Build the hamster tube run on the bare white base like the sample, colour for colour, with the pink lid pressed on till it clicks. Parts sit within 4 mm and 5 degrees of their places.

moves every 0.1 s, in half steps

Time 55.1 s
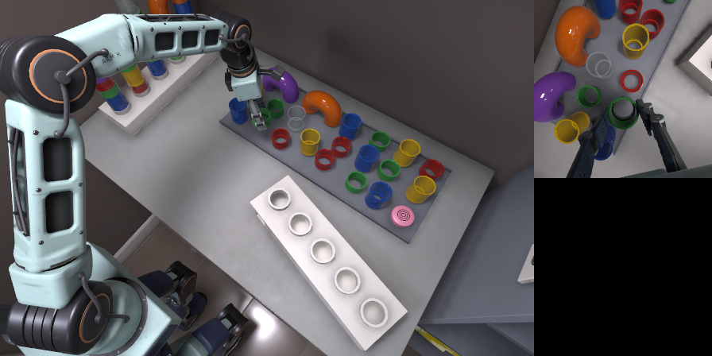C564 R482674388515599501506500400053e421570326

R530448432500492500500
R537472414500484500500
R538490409498480501500
R540502407498478501500
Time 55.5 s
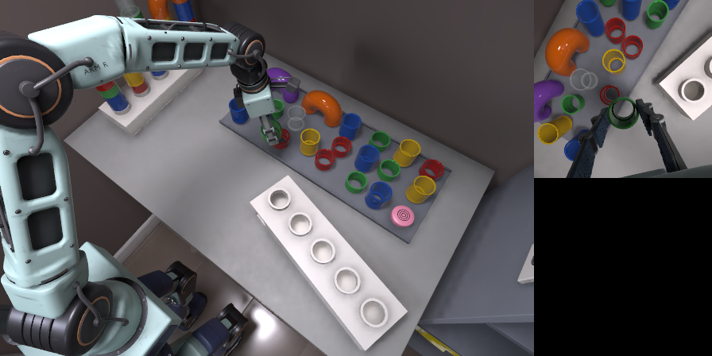C564 R490669370515599503518500402053e424559314

R540506407498480501500
R537508405498482501500e518476458
R538510407498482501500e519480462
R538510409500484500500
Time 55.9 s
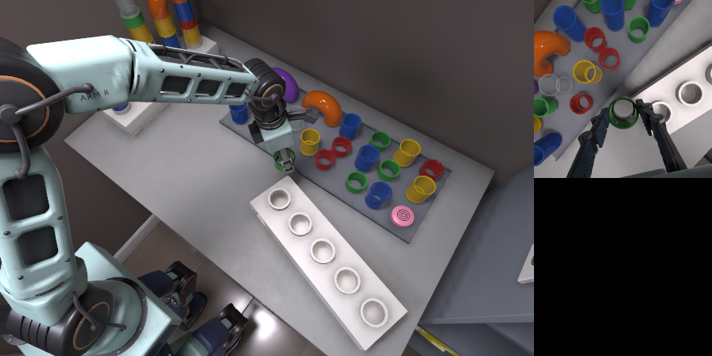C564 R497671352514599505531500405053e428554304

R540510409500484500500
R540510407498482501500
R536510410498482501500
R530508424500486500500
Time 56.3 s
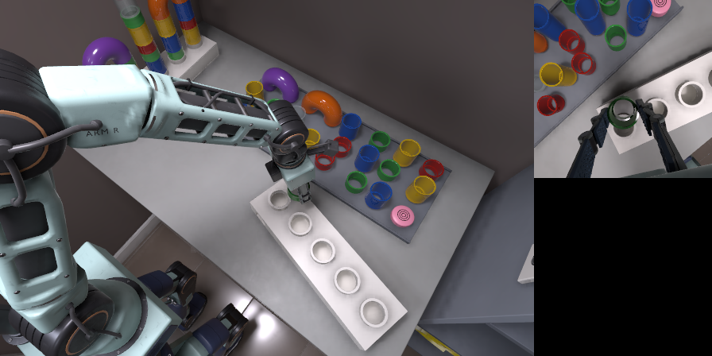C564 R506673330513599507544500410053e434550295

R525506440500490500500
R514504467498494501500
hold
hold
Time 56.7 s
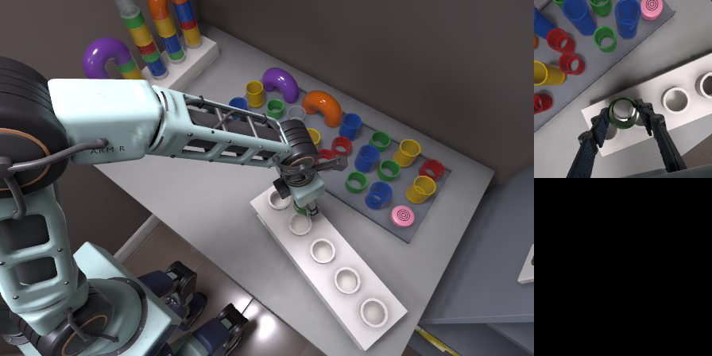C564 R509674324513599507547500412053e437550292

hold
R494500477
R490500453
R489500449
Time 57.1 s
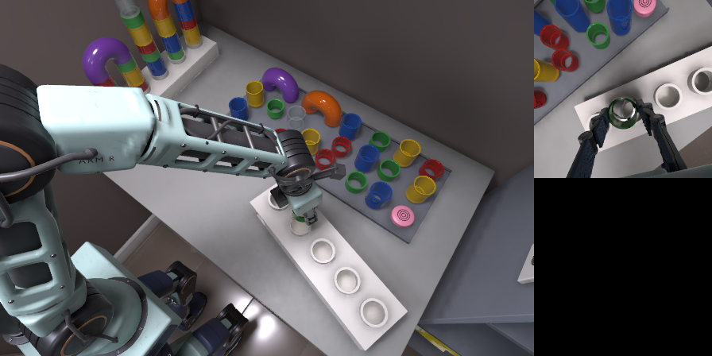C564 R507674317513599507547500412053e436548289

R489504457
R494508477
R498510492
R500514500
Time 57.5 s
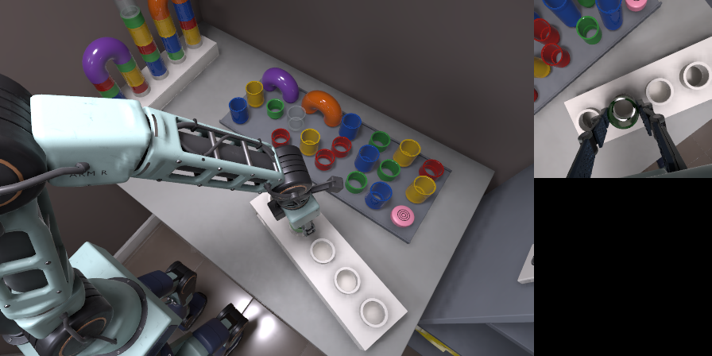C564 R506676313513599507547500412053e436547286

R501518502
R500518500
R500516500
R500510500
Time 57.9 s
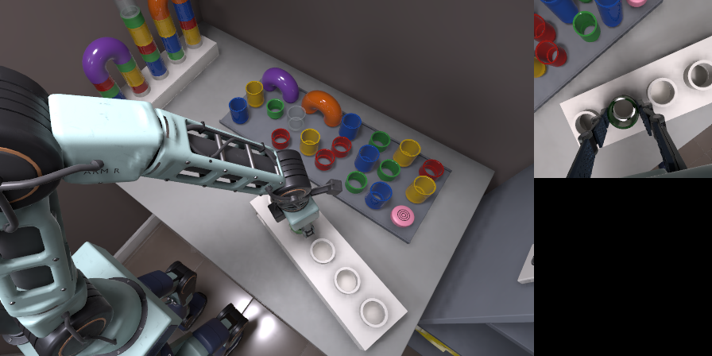C564 R506679313513599507547500412054e438549288

hold
hold
R500500500
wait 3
R500500500500500500516
R500502500
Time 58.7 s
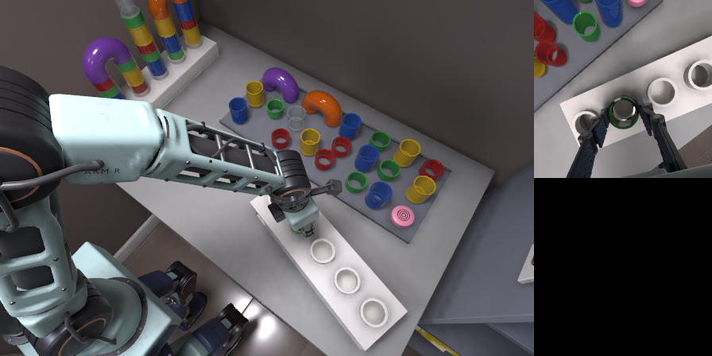C564 R506679313513599507547500412054e438549288

hold
hold
hold
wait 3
R498488501
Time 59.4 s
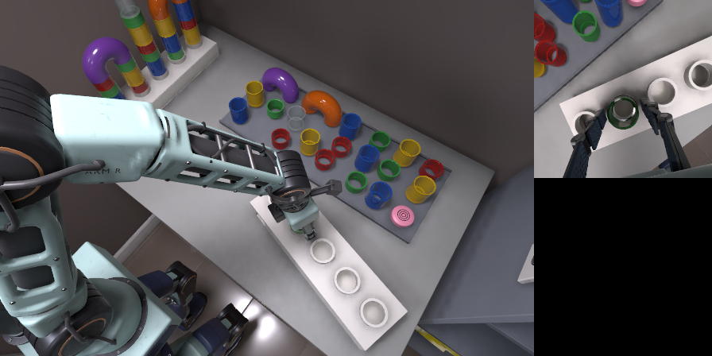C564 R506679313513599507547500412070e438549288

R500460500
R498434509
R495424528
R491438554500500500500
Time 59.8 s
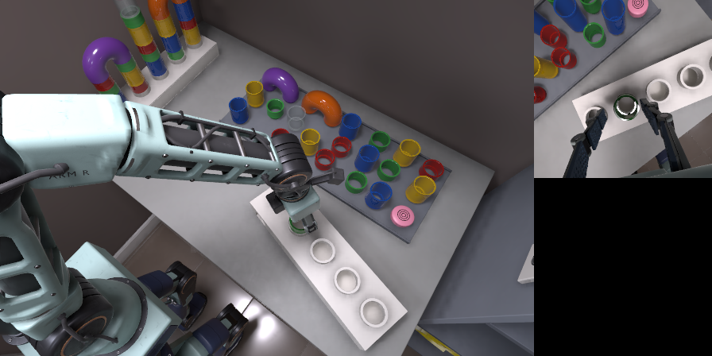C564 R506667315513599507547500412070e432545284

R488470582501498498500
R485502599501496498500
R482520606
R483524602501498498500
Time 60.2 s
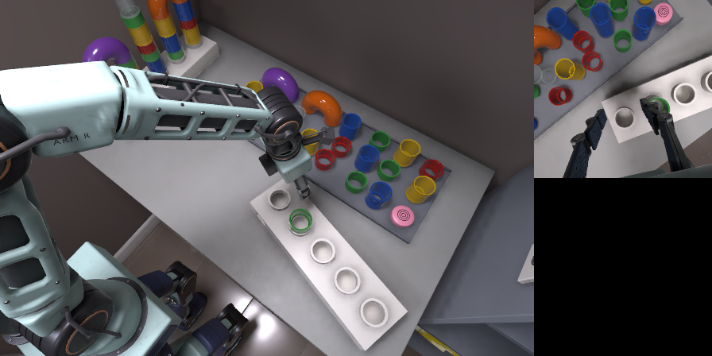C564 R503665335514599508549500413070e431548291

R481526602501496498500
R481526602503496497500
R483526600
R483526602503498497500
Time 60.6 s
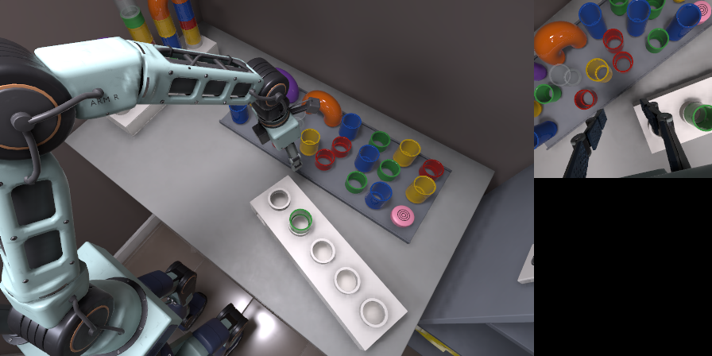C564 R499671357516598509550500414070e432554304

R484528604501496498500
R484526595
R487520578504498499500
R490514556504498499500
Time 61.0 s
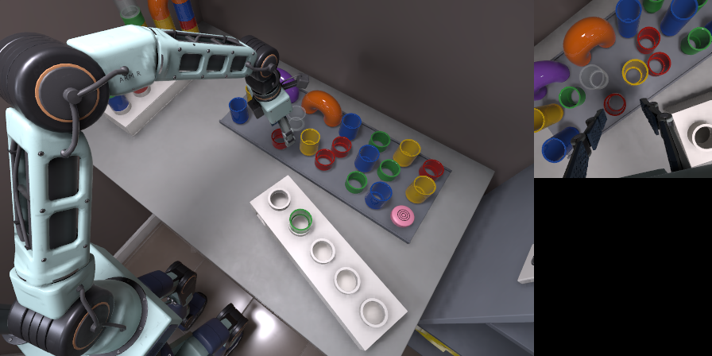C564 R495676378516598509552500415070e432563316

R495506528
hold
R502498499
hold
